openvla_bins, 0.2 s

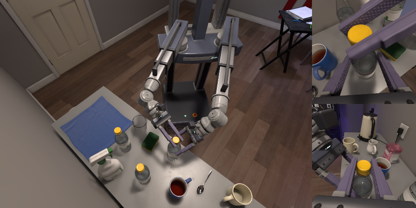R 92 163 685, 59 79 -18, -79 51 -35, 31. L 89 202 752, -70 60 39, -35 -76 55, 61. Camera 868, -2 -58 -81

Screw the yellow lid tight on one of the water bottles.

128 129 128 128 143 151 80 128 128 128 128 128 128 166
